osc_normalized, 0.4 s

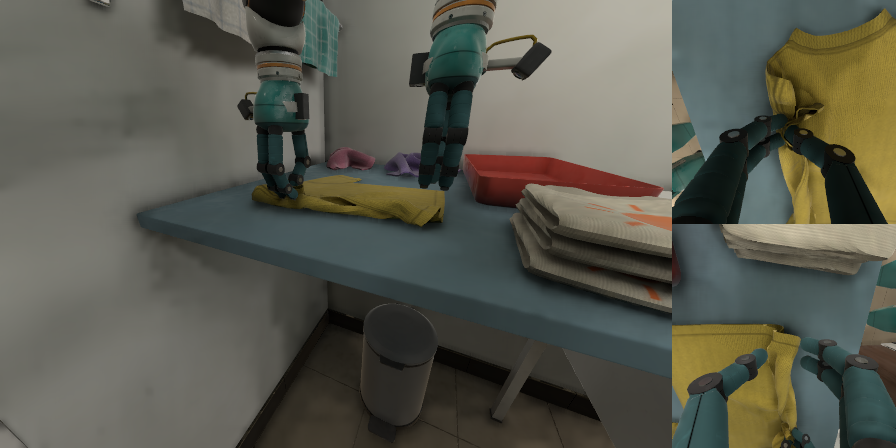R 508 -9 69, -9 1 -100, -99 7 9, 36, tips 0 -27 145, 12 26 147, -12 26 146. L 511 205 33, 1 1 -100, 97 -24 1, 0, tips 0 7 146, 12 -5 148, -12 -5 146. Base. Head 17 23. Camera 191 27 122, 88 27 -39, 29 -96 0

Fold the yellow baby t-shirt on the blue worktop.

[0.000, 0.000, 0.000, 0.000, 0.000, 0.000, 0.44, 0.000, 0.000, 0.000, 0.000, 0.000, 0.000, 0.000, 0.000, 0.000, 0.031, -0.006, 0.006, 0.000, 0.000, 0.000, 0.68, 0.000, 0.197, 0.076, 0.000, -0.179, 0.053, 0.000, -0.163, 0.047, 0.000, 0.000, 0.000, 0.000, 0.000]
